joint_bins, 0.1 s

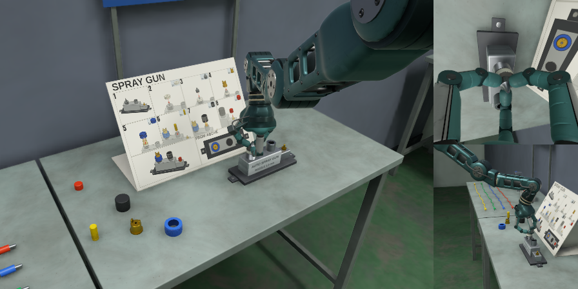R joints 43 47 38 -1 -111 -2, 458 -351 940, 18 -16 -97, 73 -64 24, 13, tips 0 -16 136, 13 7 136, -12 7 136. Torso joints 814. Base. Camera 0 394 1498, 52 -66 -54, -77 -64 4

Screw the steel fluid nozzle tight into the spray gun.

129 125 134 146 131 168 0 128 128 128 128 128 128 128 128 128 128 128 128 128
